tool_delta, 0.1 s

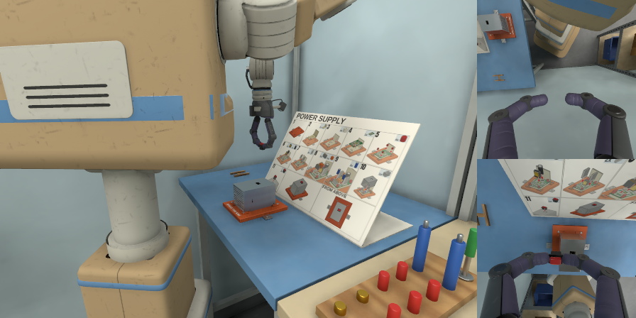R 70 181 765, 1 100 0, 45 0 -89, 16, tips 0 -18 130, 0 15 130. L -338 -77 763, 0 100 0, -91 0 -41, 25, tips 0 21 130, 0 -20 130. Base. Camera 350, -1 27 96, 100 3 0

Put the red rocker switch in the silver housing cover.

R469531537500499501485t500505497i500493496 L500500500500500500499t500501500i500500500 B500500500
